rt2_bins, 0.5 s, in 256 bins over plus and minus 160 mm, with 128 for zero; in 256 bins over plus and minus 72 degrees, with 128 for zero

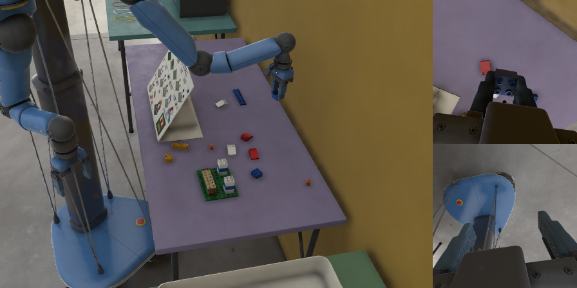R 230 -232 929, 0 0 -100, 0 -100 0, 94. L 494 562 989, 0 1 -100, 95 -32 0, 31. Base. Camera 1178 -770 1969, -45 62 -65, 79 62 4

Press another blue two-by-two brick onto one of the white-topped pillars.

0 128 128 128 128 128 128 0 165 111 115 128 128 123 255 128 128 128
